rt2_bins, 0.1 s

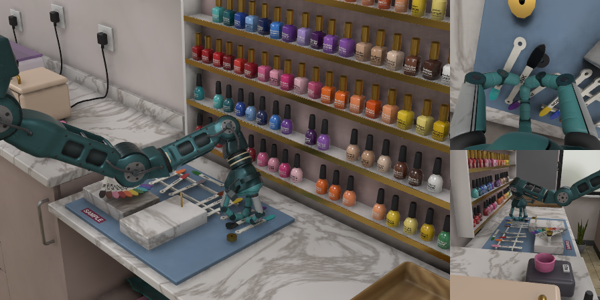R 551 -313 812, 0 0 -100, 24 97 0, 8, tips 0 -19 137, 7 4 136, -8 5 137. Base. Camera -672 -1148 1709, 73 53 -43, 59 -81 -1

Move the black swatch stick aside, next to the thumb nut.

0 128 128 132 128 128 128 249 128 128 128 128 128 128 128 128 128 128 128 128
